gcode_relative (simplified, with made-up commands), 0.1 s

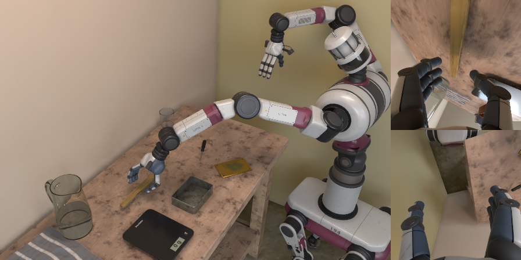R 496 8 304, 0 0 -100, 0 100 0, 126, tips 0 -75 145, 23 74 147, 0 74 147, -23 74 147. L 561 826 76, 26 46 -85, -91 -16 -37, 55, tips 0 37 145, 23 -36 146, 0 -36 146, -23 -36 146. Camera -362 1520 1144, 55 -60 -58, -74 -67 0

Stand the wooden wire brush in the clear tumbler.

T2 G91 G1 X1.9 Y3.6 Z-6.7 A0.0 B0.0 C0.0 S41.6
T2 M100 (thumb) 0.0 -1.0 0.0
